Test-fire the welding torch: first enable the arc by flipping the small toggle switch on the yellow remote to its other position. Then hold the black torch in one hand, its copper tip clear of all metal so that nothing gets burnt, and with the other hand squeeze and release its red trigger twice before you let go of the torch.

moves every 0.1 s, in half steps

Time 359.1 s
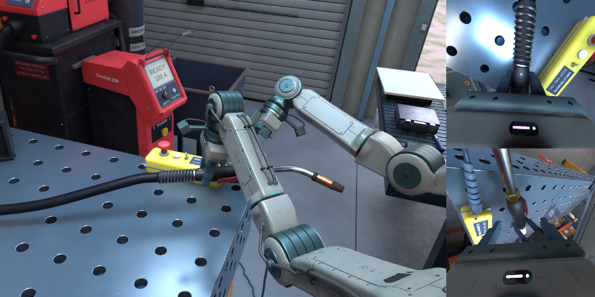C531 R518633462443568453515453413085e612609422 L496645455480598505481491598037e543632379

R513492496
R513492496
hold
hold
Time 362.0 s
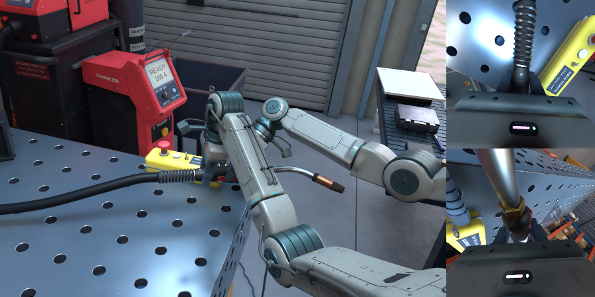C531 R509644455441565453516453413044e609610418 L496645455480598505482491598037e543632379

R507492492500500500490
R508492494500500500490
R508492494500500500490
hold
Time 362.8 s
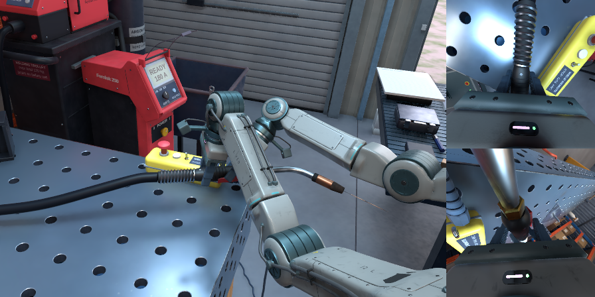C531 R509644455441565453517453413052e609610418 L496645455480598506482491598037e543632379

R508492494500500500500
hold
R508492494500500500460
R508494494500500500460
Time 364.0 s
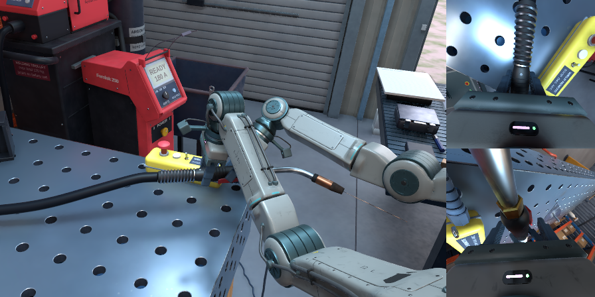C531 R509644455440565453516453413072e609610418 L496645455479598505481491598037e543632379

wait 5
R508494494
hold
hold
hold
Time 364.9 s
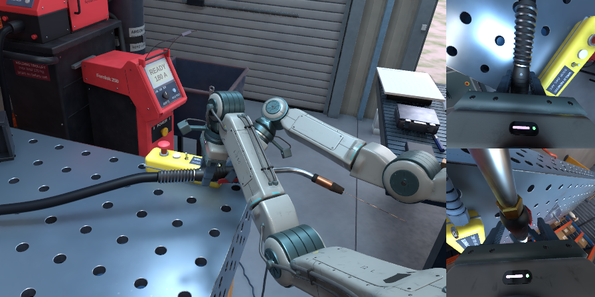C531 R509644455441565453516453413072e609610417 L496645455479598505481491598037e543632379

R513488498500500500513
R520480504
R529468513
R539458521501500502500 L511482499
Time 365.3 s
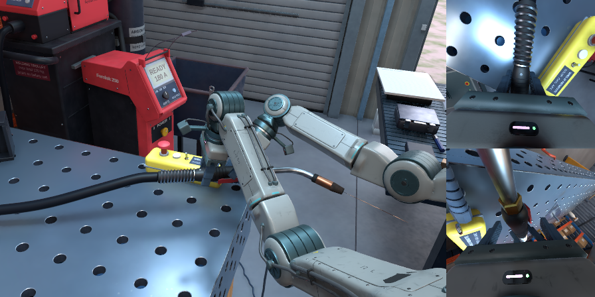C531 R511642457441565453516453413085e609611418 L496646455479598505481491598037e543632379

R554450529 L504482498
R570444537 L493482495500500500500
R583442542 L472482489501502502500
R593444543 L451482482499504503500
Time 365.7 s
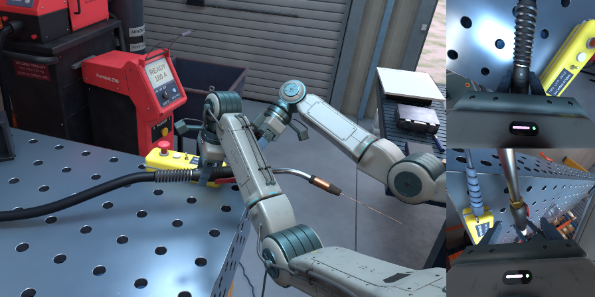C531 R522633464440565453516453413085e613614421 L493645454479598505483491598037e541632378

R599446547 L425484475498506505500
R600448544 L406478468499506507500
R594454541 L393478464497506508500
R583460533 L388478462497506508500
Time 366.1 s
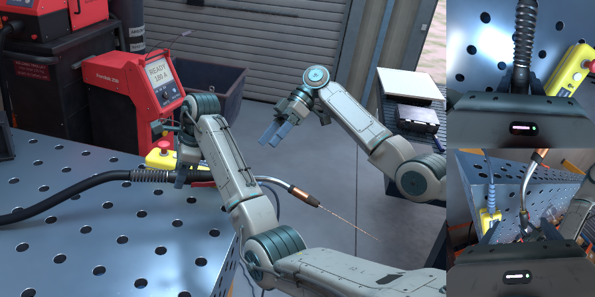C531 R537626472440565453516453413085e621617426 L477645450475597505487492599037e533630375

R566468525 L388482462497506508500
R548476516 L389482461498508510500
R530484507 L389486461498508510500
L389488461498508510500
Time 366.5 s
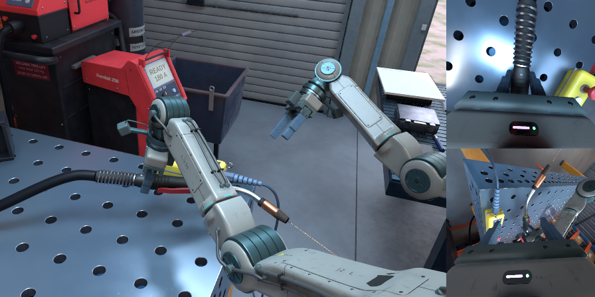C531 R544623475440565453516453413085e625618429 L457645444470595505493493599037e522626371

R508492498 L388494462498508510500
L390498463496510511500
L390504463497510513500
L393506464497510513500
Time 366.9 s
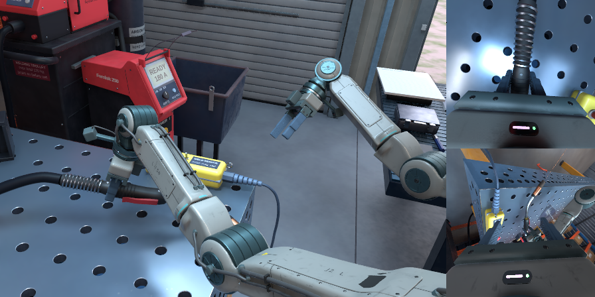C531 R544623475440565453516453413085e625617430 L438648438464593505499495600037e513622367

L397512464497510513500
L403514465497510513500
L415518468497510513500
L429522473496512515500
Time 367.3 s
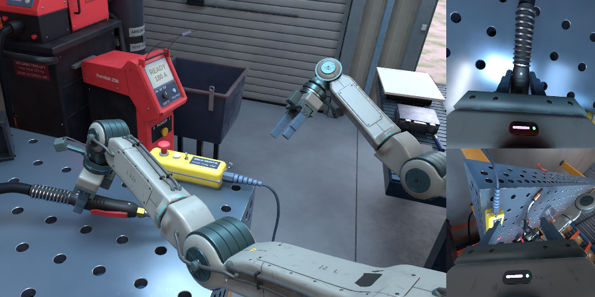C531 R544622475440565453516453413085e626617430 L421653432459591505505497600037e507616363

L443528479496512515500
L456534484497512513500
L469534486499510512500
L479532488498508510500
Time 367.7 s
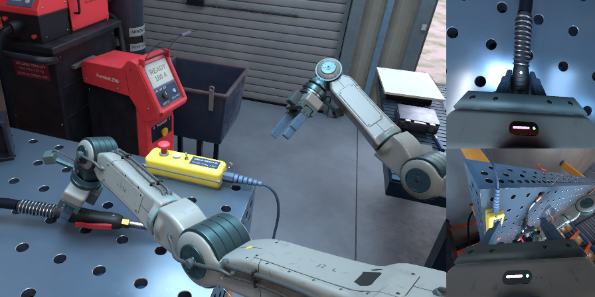C531 R544623475440565453516453413085e626617430 L413661430453588505510499599037e504613362

L487522491
L495514494498506505500
L500504496
hold
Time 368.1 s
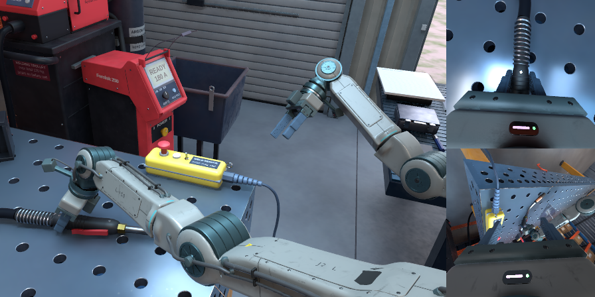C531 R545622475440565453517453413085e626617430 L411665429451587506513500599037e504612362

L504496496
hold
hold
hold
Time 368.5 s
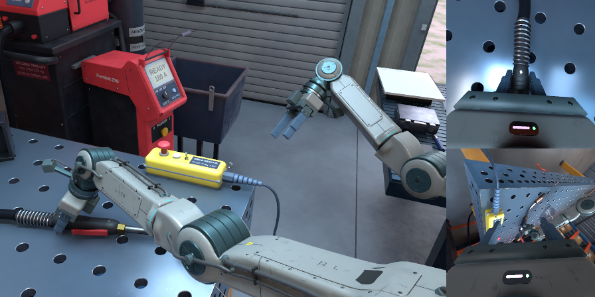C531 R545622475440565453517453413085e626617430 L411665429451587506513500599037e504611363

hold
hold
hold
R502498499
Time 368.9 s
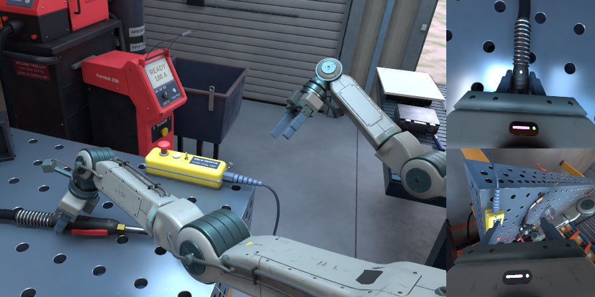C531 R545622475440565453517453413085e625617430 L411665429451587506513500599037e504611363

R500500500
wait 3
L507490496500500500500
hold
hold
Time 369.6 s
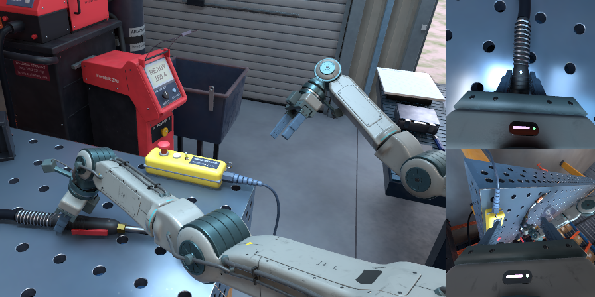C531 R544623475440565453517453413085e625617430 L411665429451587506513500599037e504611363

hold
hold
R504496498
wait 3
L506494495500500500540
L506494495500500500540
L506494495500500500540
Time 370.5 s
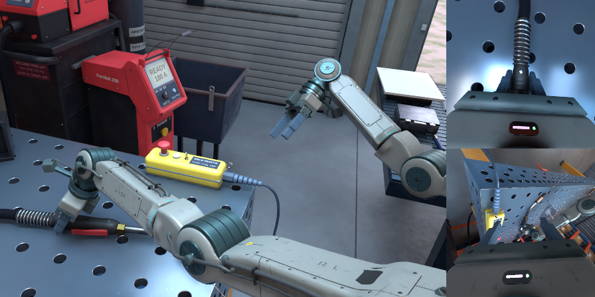C531 R544623475440565453517453413085e625617430 L411665429451587506513500599037e504611363

L506494495500498500540
L506494495500500500539
hold
L506498495500500500500
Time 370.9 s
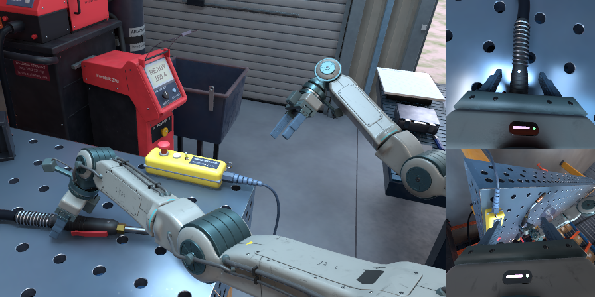C531 R544623475440565453517453413085e625617430 L411665429451587506513500599080e504611363

hold
R504496498 L507494496
L507490496
L511482495501500502500
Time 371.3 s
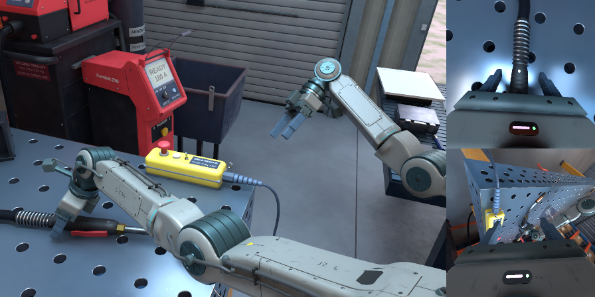C531 R544623475440565453517453413085e625617430 L411665429451587506513500599080e504611363

L515472495
L523458493
L530440494
L539428492
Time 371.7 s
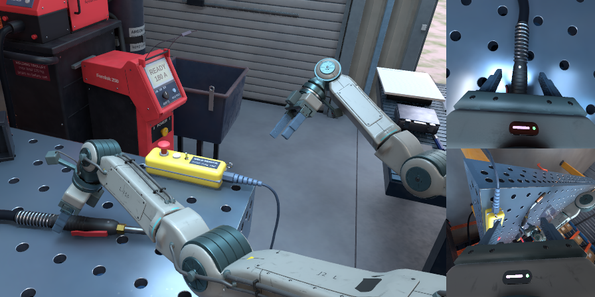C531 R544623475440565453517453413085e625617430 L414660429451587506513500599080e505618360

L541416493
L539414494
L535420494
L528432493
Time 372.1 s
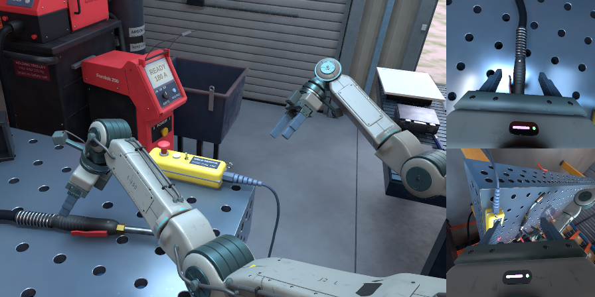C531 R544623475440565453517453413085e625616430 L421645428451587506513500599080e506622359

L520448495
L513464496
hold
hold
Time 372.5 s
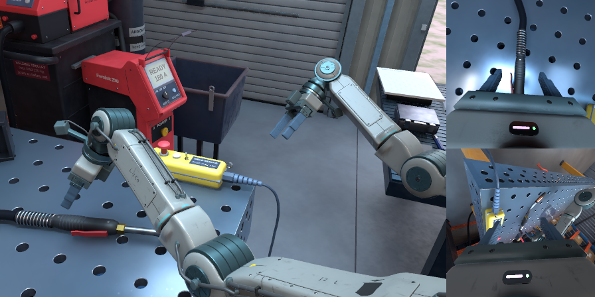C531 R544623475440565453517453413085e625616430 L422640427451587506513500599080e506622359

hold
hold
hold
hold
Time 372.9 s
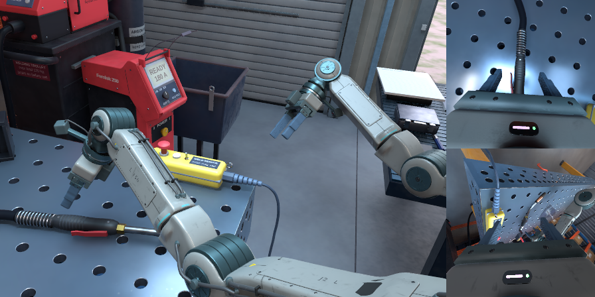C531 R544623475440565453517453413085e625616430 L422640427451587506513500599080e506622359

hold
hold
hold
hold
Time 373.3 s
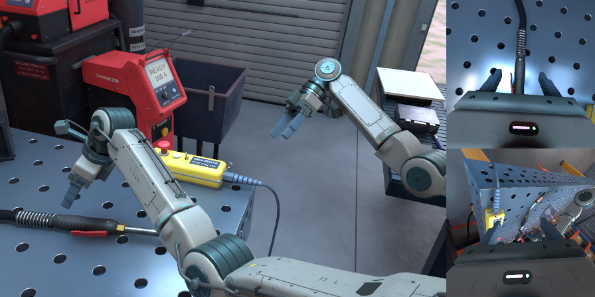C531 R544623475440565453517453413085e625617430 L422640428451587506513500599080e506622359

done
